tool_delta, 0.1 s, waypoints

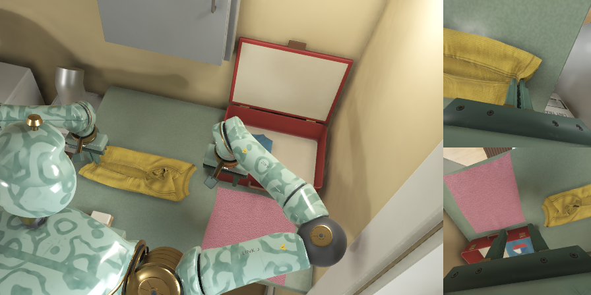R 84 922 553, 2 100 9, -97 0 26, 45. L -307 1098 708, 6 100 -1, -97 6 25, 3. Base. Camera 1114, 7 81 58, 100 -8 0

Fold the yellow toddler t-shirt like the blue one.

R499500500 L500499500499501500497 B500500500
